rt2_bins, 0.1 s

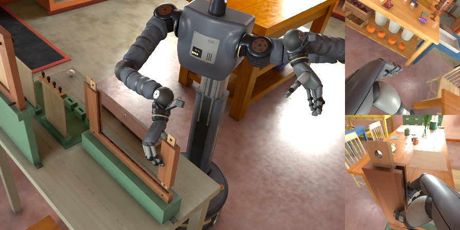R 651 140 276, 16 60 -79, 97 -26 0, 19, tips 15 29 124, 21 63 126, 5 63 125, -13 59 122, -28 59 109. L 374 471 515, 84 5 -54, 25 -92 31, 96, tips 15 12 123, 21 -106 124, 4 -106 125, -13 -107 122, -28 -104 102. Base. Camera 1399 510 1194, -69 -33 -65, -51 86 10

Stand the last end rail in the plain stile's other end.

0 127 128 126 130 123 129 243 128 128 128 128 128 128 128 128 128 128 128 128 128 128 128 128 128 128 128 128 128 0 128 128 128 128 128 128 128 128 128 128 128 128 128 128 128 128 128 128
